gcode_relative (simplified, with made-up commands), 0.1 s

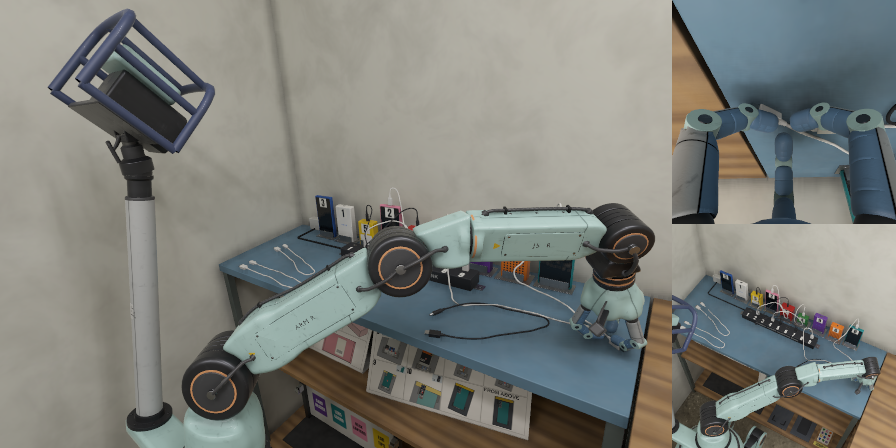R 486 -517 11, 28 -2 -96, 54 83 14, 14, tips 0 -15 132, 14 7 133, -13 8 133. Base. Camera -294 -567 527, 69 64 -34, 65 -75 -11

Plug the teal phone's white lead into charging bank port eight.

G91 G1 X0.5 Y-1.3 Z0.5 A-2.5 B3.4 C0.9 S15.2
M100 (thumb) 0.0 -0.6 1.7
